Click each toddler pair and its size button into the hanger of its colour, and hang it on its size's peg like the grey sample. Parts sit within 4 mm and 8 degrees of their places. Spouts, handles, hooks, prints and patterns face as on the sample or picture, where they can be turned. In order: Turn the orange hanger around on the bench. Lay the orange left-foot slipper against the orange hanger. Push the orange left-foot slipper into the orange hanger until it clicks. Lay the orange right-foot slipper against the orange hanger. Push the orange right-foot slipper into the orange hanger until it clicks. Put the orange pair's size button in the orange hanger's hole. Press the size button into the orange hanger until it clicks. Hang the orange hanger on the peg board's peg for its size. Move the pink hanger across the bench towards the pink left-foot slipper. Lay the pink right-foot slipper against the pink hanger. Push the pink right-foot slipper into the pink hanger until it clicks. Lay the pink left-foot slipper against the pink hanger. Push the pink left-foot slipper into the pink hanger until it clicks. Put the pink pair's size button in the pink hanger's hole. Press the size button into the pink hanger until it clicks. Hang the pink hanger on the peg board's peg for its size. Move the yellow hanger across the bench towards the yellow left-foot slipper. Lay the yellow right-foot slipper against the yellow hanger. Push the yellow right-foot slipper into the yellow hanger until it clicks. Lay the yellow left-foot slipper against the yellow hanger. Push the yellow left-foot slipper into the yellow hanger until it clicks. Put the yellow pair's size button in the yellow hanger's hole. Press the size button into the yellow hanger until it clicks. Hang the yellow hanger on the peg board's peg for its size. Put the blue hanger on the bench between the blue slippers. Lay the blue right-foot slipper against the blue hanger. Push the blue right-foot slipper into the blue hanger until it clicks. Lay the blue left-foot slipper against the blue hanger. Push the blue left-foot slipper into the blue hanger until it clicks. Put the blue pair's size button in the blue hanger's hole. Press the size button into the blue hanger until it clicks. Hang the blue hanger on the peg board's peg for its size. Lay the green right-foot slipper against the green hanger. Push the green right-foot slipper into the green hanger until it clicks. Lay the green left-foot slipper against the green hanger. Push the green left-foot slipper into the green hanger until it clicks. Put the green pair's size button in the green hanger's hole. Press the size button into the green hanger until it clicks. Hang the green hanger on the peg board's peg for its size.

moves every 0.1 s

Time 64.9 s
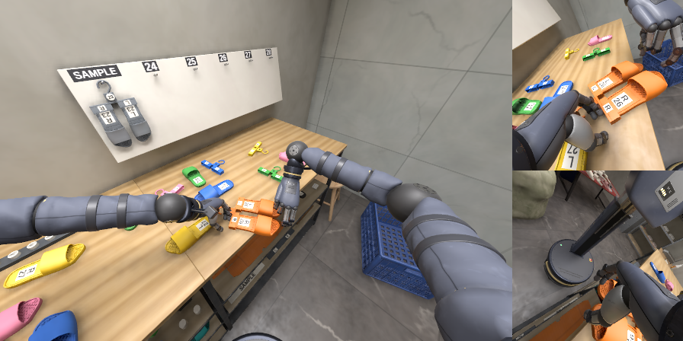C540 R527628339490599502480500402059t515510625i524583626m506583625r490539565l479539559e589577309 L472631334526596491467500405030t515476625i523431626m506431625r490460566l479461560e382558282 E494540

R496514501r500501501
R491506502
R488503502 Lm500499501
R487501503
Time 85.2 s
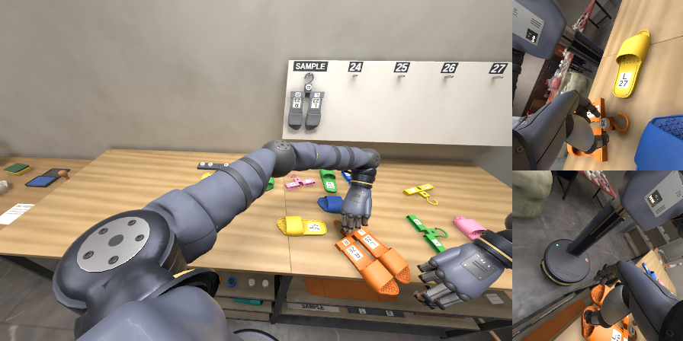C540 R603617279494599512412500453060t514509624i523583626m506584625r490540566l479539559e621574212 L578626328520596481562502578021t515479625i515429626m507456571r490458562l478461556e514563334 E544540

L510501508506500506500m500500502r500500502
L506503505504500504500m500500502r500500502
L502505502502500502500i500501500r500500502l500500502
L500507502501500501500r500501501
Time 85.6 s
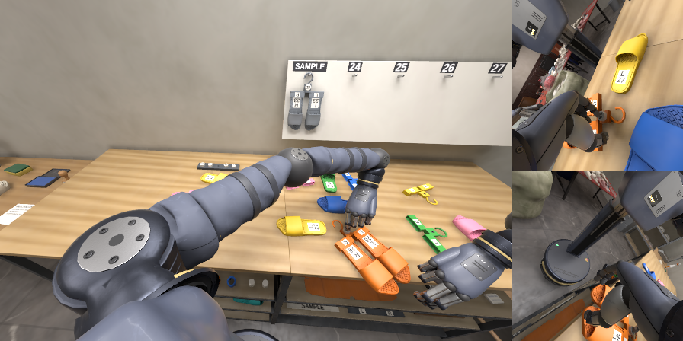C540 R603618279494599512412500453060t514509624i523583626m506584625r490540566l479539559e621574212 L580627330514598487562501578019t515477625i515429626m507457574r490458564l479461558e522564327 E544540

L501509502r500501501
L501511502
L502514502r500501501
L502516502i501502500
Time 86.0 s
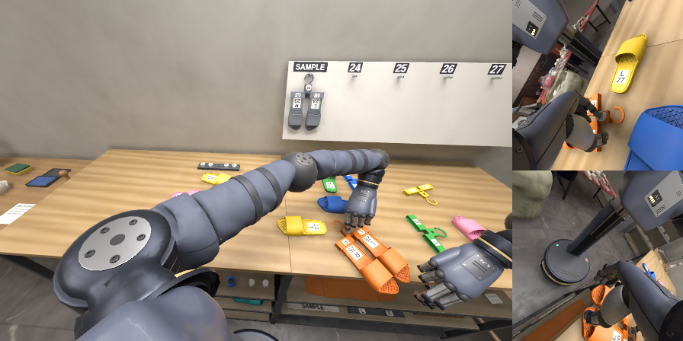C540 R603617280494599512412500453060t514509624i523583626m506584625r490540566l479539559e622574213 L581628331513598487562502578019t515477625i514429625m507457574r490459565l479461560e525566325 E544540

L502518503
L503521503
L503524504
L503526504i502502501
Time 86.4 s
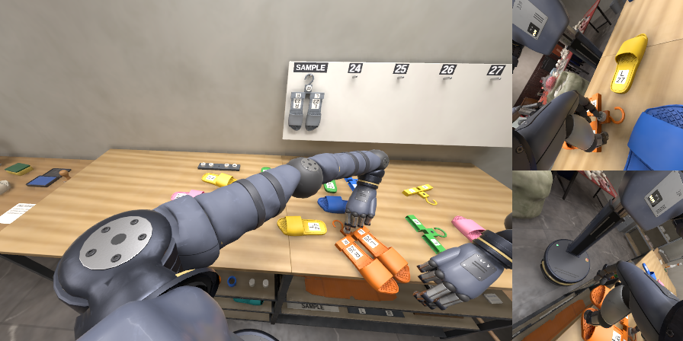C540 R603617280494599512412500453060t514509624i523583626m506584625r490540566l479539559e622574213 L581628331513598485562504578019t515477625i514429624m507456574r490460566l479461560e528567322 E544540

L504528505503500499500i502502502
L504529505
L504528505
L504525505
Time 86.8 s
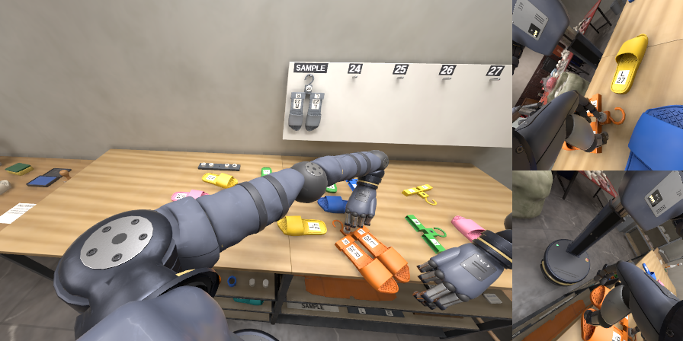C540 R604617280494599512412501453060t514509624i523583626m506584625r490540566l479539559e623574214 L581628332512598485562504578018t515477625i515431624m507456574r490460566l479461560e529568320 E544540

L503520505
L503516504i502501503
L502512503
L501508502
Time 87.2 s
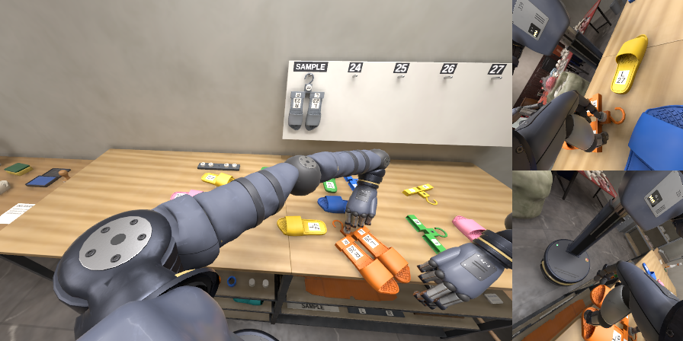C540 R603617280494599512412500453060t514509624i523583626m506584625r490540566l479539559e622574213 L581627331512598486562504578018t515477625i515430626m507457574r490460566l479461560e525566324 E544540

L501505501
L501501502i502500500
L500497502
L500493501i501500499
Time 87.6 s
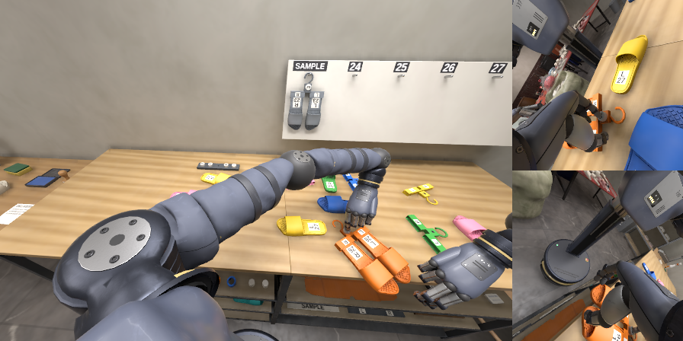C540 R603617279494599512412500453060t514509624i523583626m506584625r490540566l479539559e621573212 L580626330513598487562502578018t515477625i517431627m507456574r490460566l479461560e522565326 E544540

L500490500i500499499
L500493500i498499499
hold
hold
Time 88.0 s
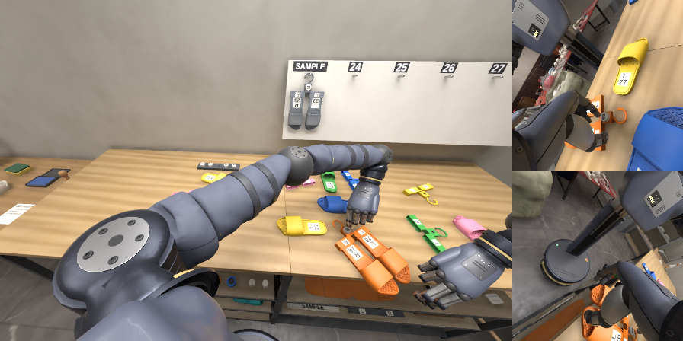C540 R603617279494599512412500453060t514509624i523583626m506584625r490540566l479539559e621573212 L581624331513598488562501578018t515477625i515430626m507456574r490460566l479461560e522563327 E544540

hold
hold
R501499503499506500500t501505500i500495500m500495500 L500497499500497501500
R502499507498513501500 L500494499500492502500
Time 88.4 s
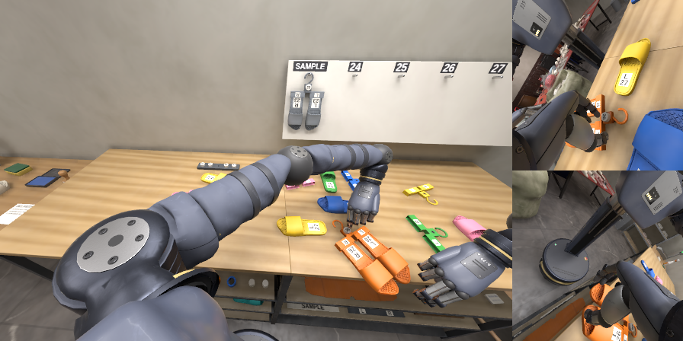C540 R604617280494599511409499459055t515512624i523581626m506582625r490540566l479539559e621574212 L581623330513598488559502580018t515477625i515430626m507456574r490460566l479461560e521563327 E544540

R504498511498520502500t500505500i500495500m500495500 L500493500501485503500
R504498513498526502500t500504500i500495500m500495500 L499494501501479504500
R505498513498532503500t500504500i500495500m500495500 L499494500501473505500e479494519
R505498514497536503500t500504500i500495500m500495500e504502484 L500494499502468505500e474492521
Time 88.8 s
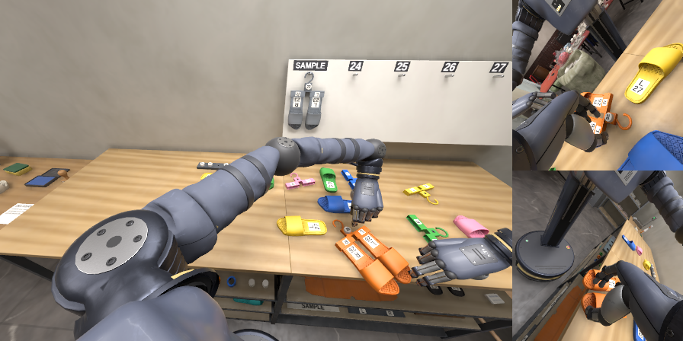C540 R605616285495599510400495493045t515516624i523575626m506576625r490540566l479539559e622575209 L580620331510599493534503594018t515477625i515430626m507456574r490460566l479461560e515560333 E544540

R505498514497538503500t500504500i500494500m500495500e504499481 L500494498502465505500e469491523
R505499513497538502500t500504500i500494500m500495500 L499495498503463504500e466490523
R504500512497538502500t500504500i500494500m500495500 L498498497503463504500e466489520
R504500512498538502500t500504500i500494500m500495500 L499499495504463503500
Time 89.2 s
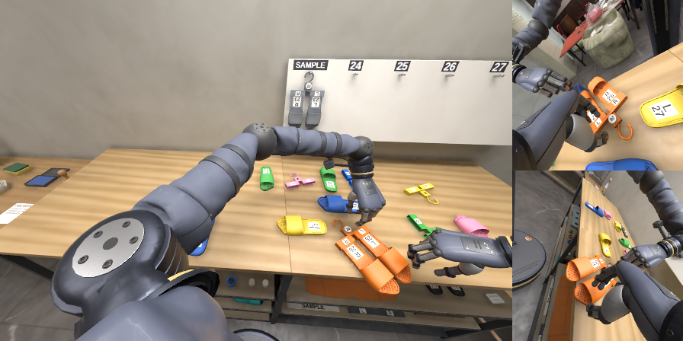C540 R608615292496600507416493554032t515522624i523567626m506569625r490540566l479539559e623574201 L580618330503600503474498597018t515477625i515430626m507456574r490460566l479461560e501556342 E544540

R504501512498538502500t500504500i500494500m500495500 L500500494505463502500
R504502512498538502500t500504500i500494500m500495500 L499503494505463501500e475481510
R504501512498539501500t500504500i500494500m500495500 L499503495505463500500e482472505
R504501512498538501500t500504500i500494500m500495500 L500502495506464500500
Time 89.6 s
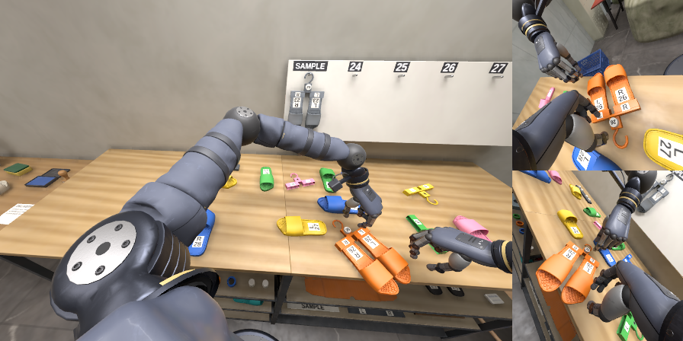C540 R610616297497600505460494592020t515526624i524560626m506563625r490540566l479539559e624573195 L579619328497599512427490568018t515477625i515430626m507456574r490460566l479461560e491547347 E544540

R504502512498536501500t500504500i500494500m500495500 L500502494506466499500
R504502511498534501500t500504500i500494500m500495500 L501502494506468498500e511451484
R503502510499529501500t500504500i500494500m500495500 L500503495506472498500e523445473
R503502508499524501500t500505500i500495499m500495500 L500501497505477498500e527450467
